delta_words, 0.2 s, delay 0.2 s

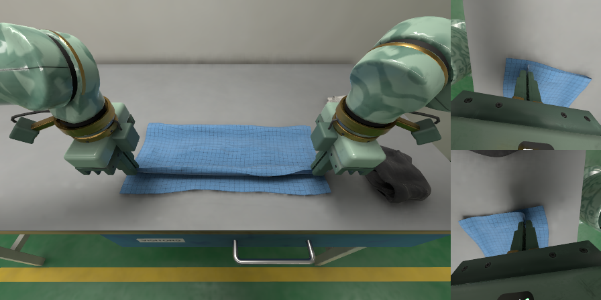R 186 303 208, -2 100 7, -1 7 -100, 3. L -189 304 209, 0 100 8, 1 -8 100, 2. Base. Head 0 50. Camera 485, 0 77 64, 100 0 0

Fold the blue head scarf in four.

R down 6 near 4 tipaway 0 open 3 L down 7 near 5 tipaway 0 close 2 B500500500
